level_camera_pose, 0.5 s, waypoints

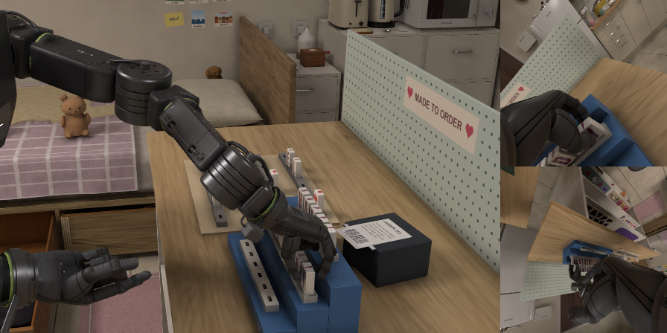R -130 402 649, 96 -25 13, 9 71 70, 29, tips 12 11 104, 12 68 105, 5 37 62, -9 34 56, -18 33 50. L 95 523 847, 11 99 7, -97 12 -19, 23, tips 12 -20 104, 20 -55 105, 5 -56 106, -8 -36 49, -18 -34 44. Base. Camera 627, 0 38 92, 100 -1 0
R467600412596475513509571570029t500500500i500500500m500500500r500500500l500500500 L524631462511599507403512481023t500500500i500500500m500500500r500500500l500500500 B500500500

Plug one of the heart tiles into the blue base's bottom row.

Rm500500499 L521623465511599507403512481036t501505500i500491500m500492499r500502506l500501503
